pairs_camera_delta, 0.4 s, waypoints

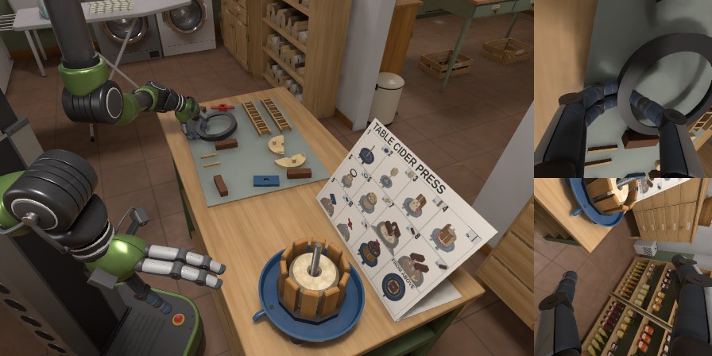R -122 172 523, 76 54 37, 64 -52 -57, 126, tips 0 -75 146, 12 74 147, -12 74 147. L -253 -170 1305, 25 61 76, 81 -56 18, 9, tips 0 13 144, 12 -13 145, -12 -13 144. Base. Camera 773, 1 -74 -67

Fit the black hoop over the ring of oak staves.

R: position x=+1 y=-1 z=+1 rotation rx=+0.0 ry=-0.1 rz=+0.1 thumb thumb_x=+0 thumb_y=+0 thumb_z=+0 index index_x=+0 index_y=+0 index_z=+0 middle middle_x=+0 middle_y=+0 middle_z=+0 | L: position x=+8 y=-27 z=-31 rotation rx=-0.2 ry=+1.5 rz=+0.7 grip=-9 thumb thumb_x=+0 thumb_y=-28 thumb_z=-15 index index_x=+0 index_y=+24 index_z=-11 middle middle_x=+0 middle_y=+24 middle_z=-10 | base forward=+0 left=+0 turn_left=+0.0
